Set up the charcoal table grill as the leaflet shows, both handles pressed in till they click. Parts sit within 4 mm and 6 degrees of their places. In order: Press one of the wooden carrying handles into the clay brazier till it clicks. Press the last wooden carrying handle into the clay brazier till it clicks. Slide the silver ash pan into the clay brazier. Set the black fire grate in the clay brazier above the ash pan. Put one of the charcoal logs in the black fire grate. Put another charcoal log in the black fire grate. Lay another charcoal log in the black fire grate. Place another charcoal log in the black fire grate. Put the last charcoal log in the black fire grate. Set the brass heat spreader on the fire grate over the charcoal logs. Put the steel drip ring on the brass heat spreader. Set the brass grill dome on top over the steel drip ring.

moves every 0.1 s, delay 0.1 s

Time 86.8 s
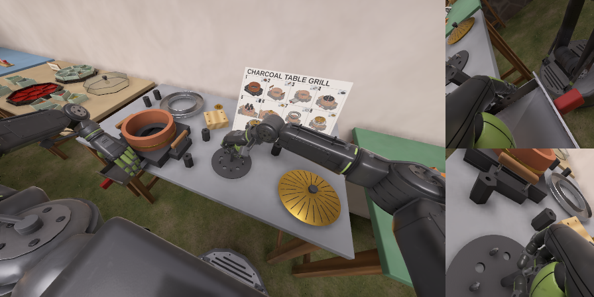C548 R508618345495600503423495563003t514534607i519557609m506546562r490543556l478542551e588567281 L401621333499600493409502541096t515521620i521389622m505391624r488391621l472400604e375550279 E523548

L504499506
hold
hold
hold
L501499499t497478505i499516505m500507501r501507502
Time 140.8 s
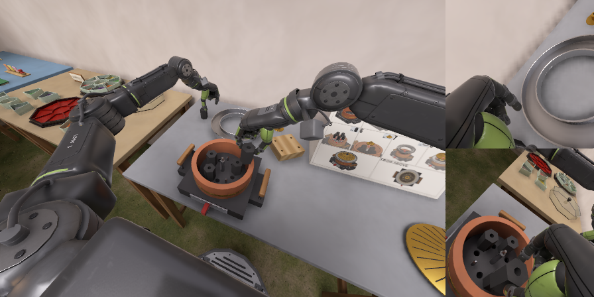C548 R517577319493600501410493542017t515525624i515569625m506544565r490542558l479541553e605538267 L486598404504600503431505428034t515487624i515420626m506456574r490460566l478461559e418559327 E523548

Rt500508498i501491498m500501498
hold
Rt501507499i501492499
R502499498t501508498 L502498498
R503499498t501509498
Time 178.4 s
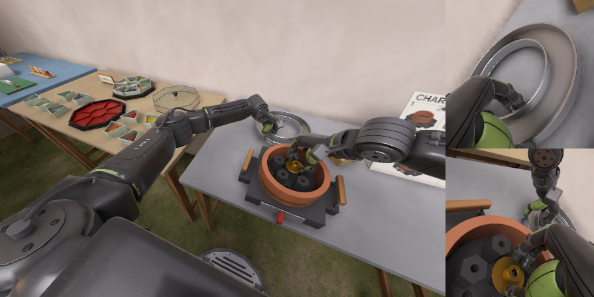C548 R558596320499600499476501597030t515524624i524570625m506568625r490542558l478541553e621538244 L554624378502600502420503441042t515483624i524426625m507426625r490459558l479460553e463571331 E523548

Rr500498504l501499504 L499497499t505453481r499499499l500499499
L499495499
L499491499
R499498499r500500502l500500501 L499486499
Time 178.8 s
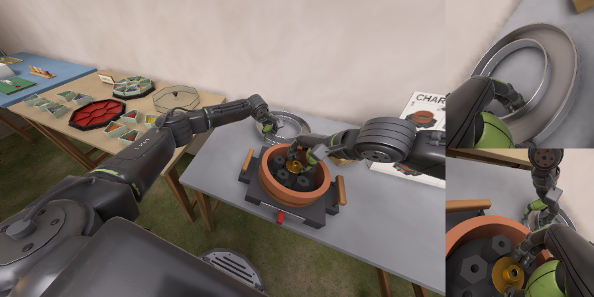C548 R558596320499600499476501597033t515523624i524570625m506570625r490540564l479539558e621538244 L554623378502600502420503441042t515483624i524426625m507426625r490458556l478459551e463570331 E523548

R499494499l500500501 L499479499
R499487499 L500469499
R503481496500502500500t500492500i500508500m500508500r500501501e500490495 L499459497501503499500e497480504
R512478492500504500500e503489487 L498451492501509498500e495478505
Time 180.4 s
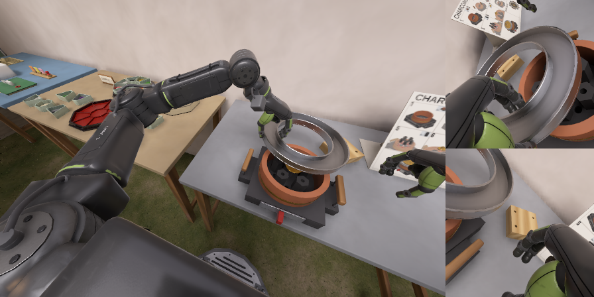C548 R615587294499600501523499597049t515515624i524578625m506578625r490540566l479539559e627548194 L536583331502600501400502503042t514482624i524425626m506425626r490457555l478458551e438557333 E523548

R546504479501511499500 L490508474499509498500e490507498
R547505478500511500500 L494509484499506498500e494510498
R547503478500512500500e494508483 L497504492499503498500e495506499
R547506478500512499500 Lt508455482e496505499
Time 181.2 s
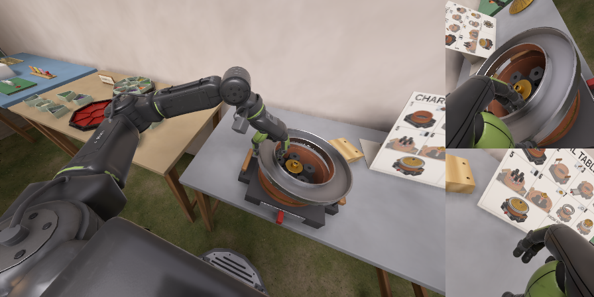C548 R658593274500600502555498583049t515515624i524578625m506578625r490540566l479539559e622555180 L532588322502600500401502515042t516482624i524425626m506425626r490457555l478458551e435560333 E523548

R546508479500511499500e500502500
R546506479500511499500e501499503
R546508479500512499500
R546508478500512499500 L499498499500500497500
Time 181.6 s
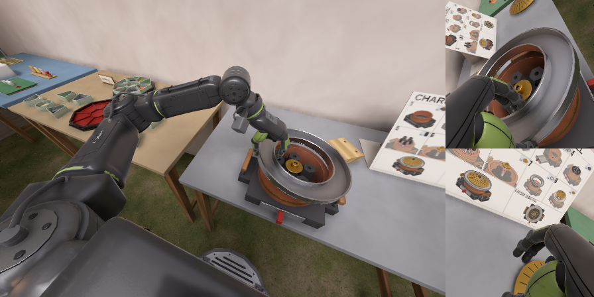C548 R679596265501600502569498572049t515515624i524578625m506578625r490540566l479539559e622554181 L533587322503600500401503515042t517482624i524425626m506425626r490457555l478458551e435560333 E523548

R546509478500511499500
R545510479500511499500
R544511480500512499500
R541511481501511499500 Lt504455482
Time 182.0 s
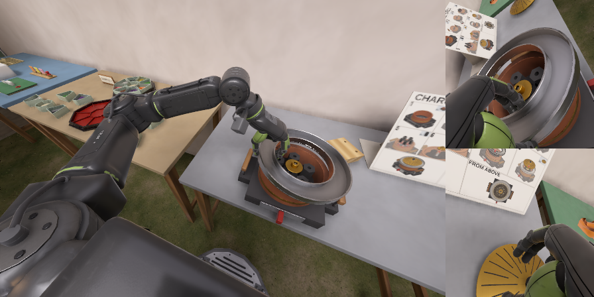C548 R700601255502600502581498559049t515515624i524578625m506578625r490540566l479539559e625552187 L533587322503600500401503515042t517482624i524425626m506425626r490457555l478458551e434560333 E523548

R532511485501509499500
R521510490500506499500
R511507495500503499500
hold
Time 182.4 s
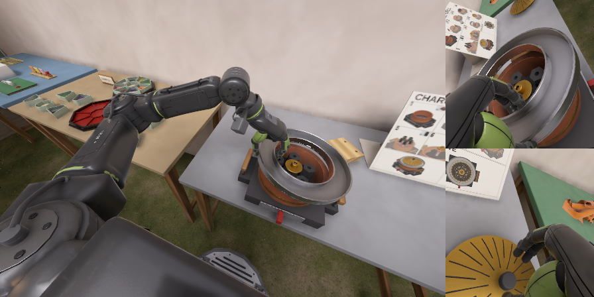C548 R712607249502600502587497549049t515515624i524578625m506578625r490540566l479539559e627552194 L532587322503600500401503515042t516482624i524425626m506425626r490457555l478458551e434560333 E523548

R499499499500501499500
hold
hold
R498504498 L498501500
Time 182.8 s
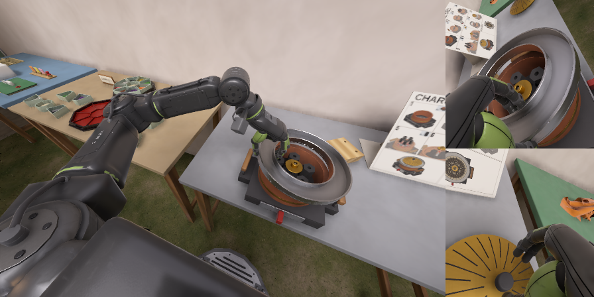C548 R713607249503600502588496548049t515515624i524578625m506578625r490540566l479539559e627552194 L532587322503600500401503515042t516482624i524425626m506425626r490457555l478458551e434560333 E523548

R498511497 L498505500499500497500
R498516496499500500500 L497506499t503455482
R498517497t500506500i500494500m500494500 L497505499
R498515498t500512500i500488500m500488500 L496502500e497498499
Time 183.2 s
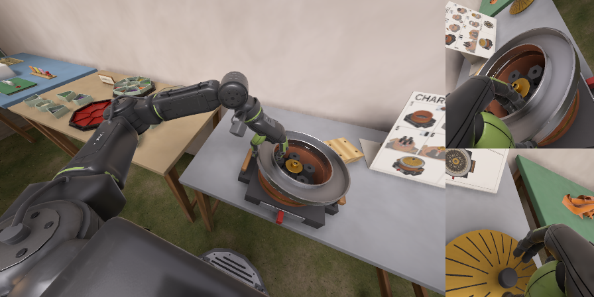C548 R713613248503600501588497548049t515515624i524578625m506578625r490540566l479539559e627553195 L532590322504600499401504515042t515482624i524425626m506425626r490457555l478458551e433562332 E523548

R498512499t500512500i500488500m500488500e501499506 L494499500e496498499
R498505500t500511500i500488500m500487500 L492497500
Rt500510500i500495500m500494500 L492499500
Rt500504500i500495500m500494500 L493502500499500496500
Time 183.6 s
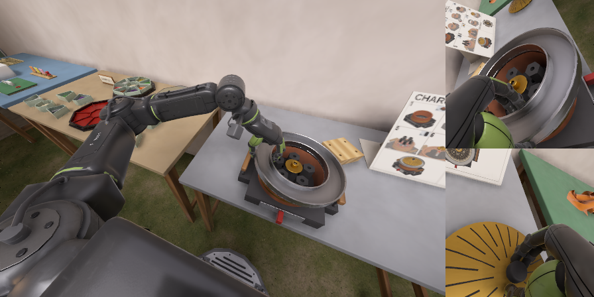C548 R713618248503600501587497548023t515527625i524564626m506563626r490540566l479539559e627553196 L530591322504600500401504514042t514481624i524425626m506425626r490457555l478458551e430562332 E523548

Rt501508497i499496498m500497498 L494504499499501495500
Rt503525490i497487495m500489494r500500497l500500498 L495505499499501494500
Rt505539481i496480492m499483490 L495505499499500494500
R498498499t505540480i497479492m499483491l501500497 L497503499
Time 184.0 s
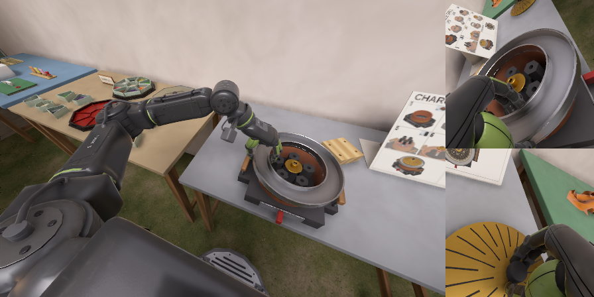C548 R713618247503600501587497548017t515530624i524563625m506560624r490540565l479539558e627553196 L529594322509600499402509515042t514481624i524425626m506424626r490457555l478458551e426566330 E523548

Rt505539480i497477491m499483491r500500497 L499501499
Rt504533485i497478492m499485493l501501498
Rt503531487i495480493m499487494r500500497l500500498 L499498499
Rt503532486m499487493r500500497l500500498
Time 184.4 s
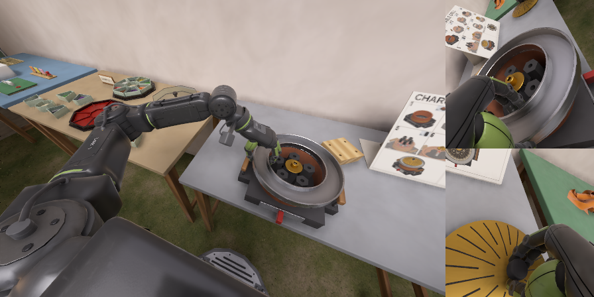C548 R713618247503600501588497548013t516532623i527563625m505557624r490540561l479540556e627553196 L529596322510599498402511514042t514481624i524425626m506425626r490457555l478458551e426566330 E523548

Rl500500498
Rt502525490i496483494m500492495r500501497l500501498
Rt501517495i497487496m501495498l500501498
R497496499t500515495m501496498r499501498l500501498
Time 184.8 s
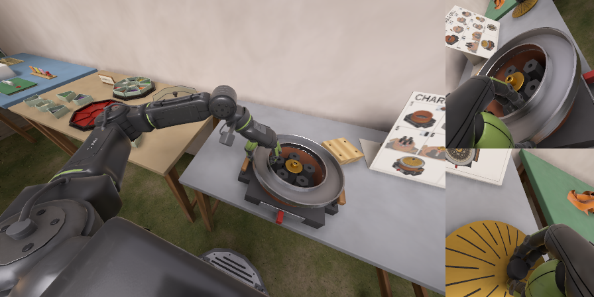C548 R713618247503600502587496548014t516532623i525564626m505558624r491541558l479540553e627553196 L530596322510599498402511515042t514481624i524425626m506425626r490457555l478458551e426566330 E523548

R497495499t500514496i498488497r499501498
Rt500515495i497485495l500501499
Rt500518493i497483494m500493496r500501499
Rt501522492i496482494m500492496r500502499
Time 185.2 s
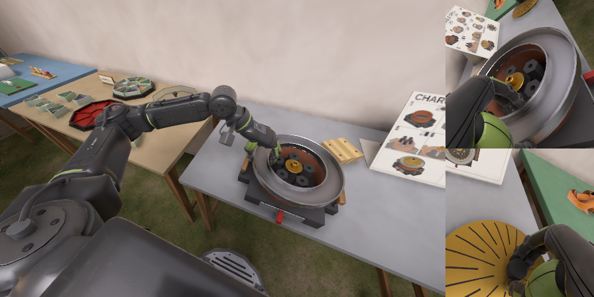C548 R713618247503600501588497548015t516532623i525565626m506558625r490542556l478542551e627553195 L529596322510599498402511515042t514481624i524425626m506425626r490457555l478458551e426566330 E523548

Rt501525490i496480493m500490495
Rt502527489i496479492m499490494 L498499499500500500500t503474494i498516497m500516495
R498495500t502529489i497478492m499488494 Lt500497500i500501500m500502500
Rt502528489 Lt500502500i500498500m500498500
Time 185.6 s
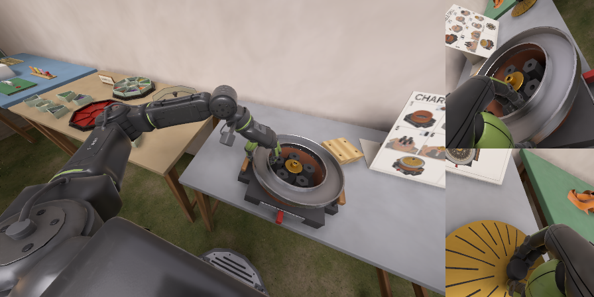C548 R713618247503600501588497548014t515532624i524564626m505557624r490543556l478542551e627553195 L529596322509600498402509515043t514483624i524425626m506425626r490457555l478458551e427566330 E523548

Rt502527490i496479493m500490495 Lt500503500i500496500m500496500
Rt501524491i495482494m500491496 Lt500508499i500491499m500491499r500501502l500501501
Rt502521492i496484494m500493496 Lt501511499i500489499m500489499r500501504l500501503
Rt502519494i497485495m501494497 Lt501508500i500494499m500494499r500502507l501502506
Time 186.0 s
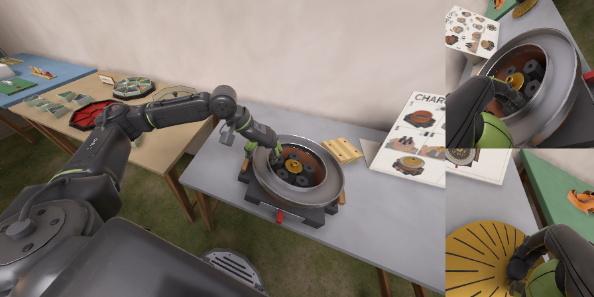C548 R713618248503600501588497548014t514532624i524564626m505557625r490543556l478542551e627553196 L529596322510599498402510515060t514490624i524416625m506416626r490458557l477459552e426566330 E523548

Rt501516494m501495497 Lt501502501l501501504
R498494500t501515495i497486495 Li500501500r500500503
R498492499i497486496 Lr500500502l501501503
R497488500t501517495i497484495 Lt500499500r500500502
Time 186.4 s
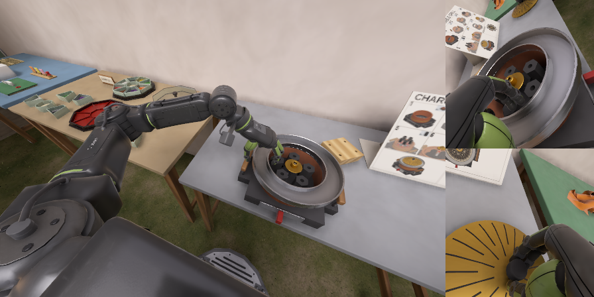C548 R713618248503600501587497548015t514531624i525564626m506558625r490543556l478542551e627553196 L529596322510599498402510515064t515493625i524414625m506414625r490459562l478460556e426566330 E523548

R495483500500498499500t502520494i497483494m500494497 Lr500500502l501501503
R488476504501496500500 L498495499r500500502l500500502
R475471509501493500500t503520494i496485495 L498488499
R464466514500490500500t504518494i496486495m499495498 L497481499
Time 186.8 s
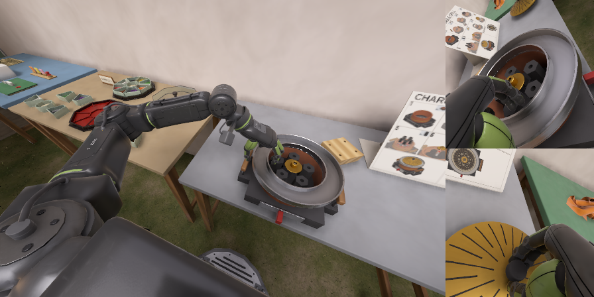C548 R707610250503600502584496554014t513531624i525563626m507557625r490543556l478542551e625552190 L529594322510599498402510515063t515492624i524414625m506414625r490459565l479461559e426565330 E523548

R458468517500489500500t504517494m499496498 L494478501r500501501
R454472519500489500500t503516495i497486496m500497499 L485480505
R452476520500489500500 L472485512501500501500
R452478520500489500500t503517494i498486495 L461491516501500502500
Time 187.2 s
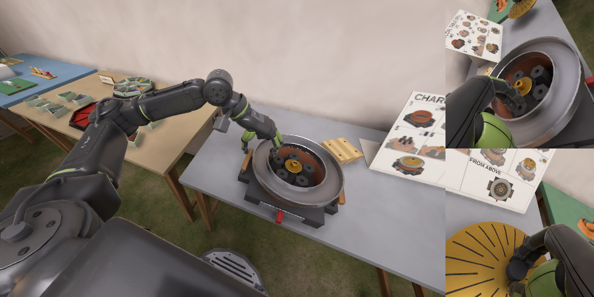C548 R689599258503600502575496567015t514531624i524563626m506557625r490543556l478542551e622554181 L523586325510600499402510515063t515492624i524414625m506414625r490460566l478461560e422562330 E523548

R451479520500488500500 L455496519500500503500
R452480520501488501500t502515495 L452499520500500503500e466496484
R452481520501489501500 L452500520500500503500e468495483
R452482520500489501500t503517495i496485495 L453501520500500503500e470496482
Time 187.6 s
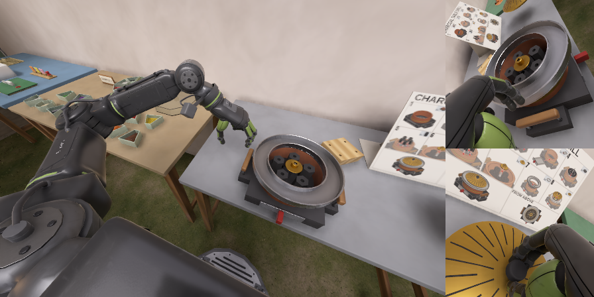C548 R669592268503600503562496578015t514531624i525563626m506557625r490543556l478542551e621555178 L503585334505600499401505515063t515492624i524414625m506414625r490460566l478461560e407560322 E523548

R453483519500489501500t504518494m500496498 L453502519500500503500
R452483520500489500500i496484494 L453501519500500503500
R451484520500489500500i497485494 L456501518501500502500
R451485520500489501500t503519494i497485495 L463500516501499502500
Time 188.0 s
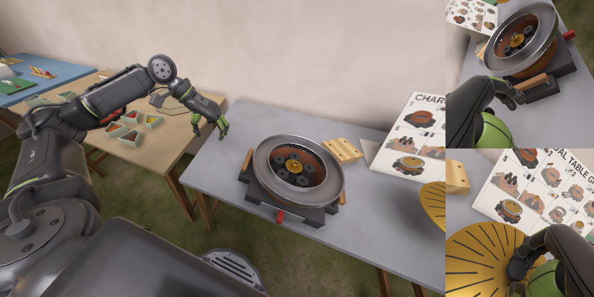C548 R648586277502600503548496588015t515531624i524563626m506557625r490543556l478542551e622554180 L484586343502600500401502515063t515492624i524414625m506414625r490460566l478461560e396559314 E523548

R451485520500488501500 L473499511
R452486520500489501500t503521493i497483494 L484499506500500501500
R453486520500489500500i497484494
R452487520500489500500t503520493
